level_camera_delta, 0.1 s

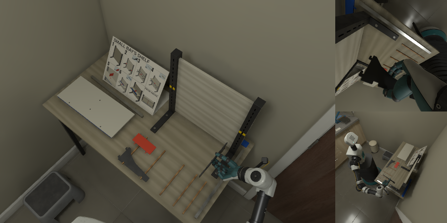R 236 1165 458, -74 5 67, -7 99 -14, 39, tips 16 17 124, 24 73 126, 6 69 125, -10 43 56, -22 42 50. Base. Camera 1410, 1 86 52, 100 -2 0

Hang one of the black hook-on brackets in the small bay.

R499499500500500500485t503533491i498484496m499484494r500499500l500500500 B514465500
